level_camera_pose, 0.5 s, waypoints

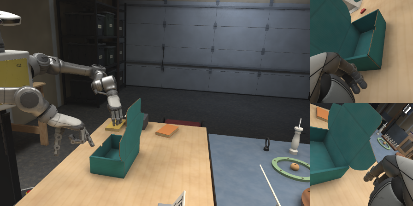R -271 400 742, 7 100 3, 91 -8 40, 73, tips 9 -10 133, 16 112 134, 7 47 80, -11 44 72. L -216 492 1240, 5 100 5, -42 -2 91, 39, tips 14 -23 134, 25 -79 135, 7 -78 135, -11 -79 131. Base. Camera 601, 1 29 96, 100 -4 0
R432600436507600503591492540073t500500500i500500500m500500500r500500500 L446623560505600505458498591039t500500500i500500500m500500500r500500500 B500500500

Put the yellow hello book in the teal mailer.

Ri500499500 L442631582505599512416498554039t500499500
